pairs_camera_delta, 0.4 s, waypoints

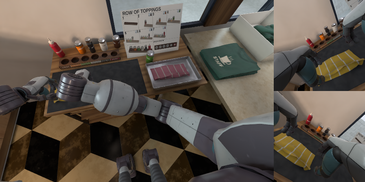R -274 -26 635, 0 39 92, -22 -90 38, 42, tips 21 27 153, 34 89 155, 9 89 155. L -459 9 618, -2 39 92, 23 90 -37, 42, tips 21 -27 153, 34 -89 154, 9 -89 154. Base. Camera 1421, 0 -44 -90

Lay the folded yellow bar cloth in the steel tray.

R: position x=-34 y=+17 z=+17 rotation rx=+0.1 ry=-0.4 rz=+0.1 grip=-1 thumb thumb_x=+0 thumb_y=+0 thumb_z=+0 index index_x=+0 index_y=-1 index_z=+0 middle middle_x=+0 middle_y=+0 middle_z=+0 | L: position x=-34 y=+18 z=+17 rotation rx=+0.8 ry=-0.1 rz=+0.0 thumb thumb_x=+0 thumb_y=+0 thumb_z=+0 middle middle_x=+0 middle_y=+0 middle_z=+0 | base forward=+0 left=+0 turn_left=+0.0
